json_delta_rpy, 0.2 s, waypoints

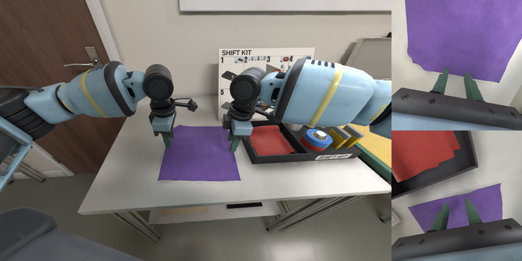R 551 -30 45, 0 0 -100, -98 -19 0, 36. L 513 187 46, 0 1 -100, -98 -20 0, 36. Base. Head 14 43. Camera 226 20 388, 71 18 -68, 24 -97 0

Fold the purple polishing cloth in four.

{"right": {"position": {"x": 1.2, "y": 1.3, "z": -3.5}, "rotation": {"roll": 0.0, "pitch": 0.0, "yaw": 0.5}}, "left": {"position": {"x": -0.7, "y": 0.3, "z": -3.5}, "rotation": {"roll": 0.0, "pitch": 0.0, "yaw": 0.2}}, "base": {"forward": -0.1, "left": 0.0, "turn_left": 0.0}}
